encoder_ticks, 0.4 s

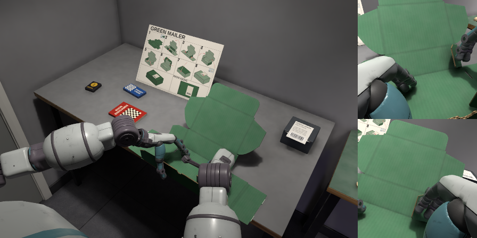R joints 22 20 -25 105 11 -60 41, 683 -84 62, 18 30 -94, 98 -9 16, 75, tips 21 11 153, 30 105 154, 6 106 154. L joints 27 30 -35 101 33 -54 45, 649 63 31, -2 -47 -88, -100 3 1, 119, tips 22 9 151, 30 -130 154, 6 -130 155. Torso joints 561. Base. Camera 51 -365 900, 62 43 -66, 58 -82 2
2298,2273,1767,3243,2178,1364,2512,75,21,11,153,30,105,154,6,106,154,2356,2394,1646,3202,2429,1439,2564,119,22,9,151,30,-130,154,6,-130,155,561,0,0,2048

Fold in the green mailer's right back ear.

2296,2260,1766,3243,2152,1358,2525,75,21,10,153,30,106,155,6,106,154,2362,2393,1642,3192,2445,1427,2562,105,22,9,151,30,-129,153,4,-122,156,561,0,0,2048
